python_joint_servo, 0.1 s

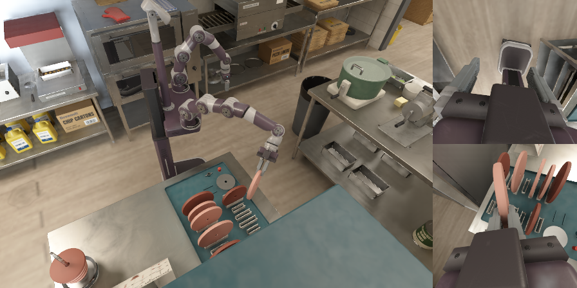R joints 48 52 9 42 128 -80 -82, 313 -721 348, -55 -54 -64, -71 70 1, 16. L joints 0 13 17 113 0 37 0, 398 186 229, 0 0 -100, 0 -100 0, 94. Torso joints 752. Base. Camera -86 -1387 1398, 17 64 -75, 97 -26 0
right.servo_j([0.833, 0.912, 0.151, 0.735, 2.241, -1.392, -1.434])
right.gripper.move(0.016)
left.servo_j([-0.005, 0.231, 0.297, 1.977, 0.001, 0.638, 0.004])
left.gripper.move(0.094)
torso.move(0.752)
base.move(0.000, 0.000, 0.000)

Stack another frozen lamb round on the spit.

right.servo_j([0.831, 0.909, 0.153, 0.738, 2.235, -1.392, -1.430])
right.gripper.move(0.000)
left.servo_j([-0.004, 0.230, 0.297, 1.978, 0.000, 0.636, 0.004])
base.move(-0.053, -0.021, 0.020)
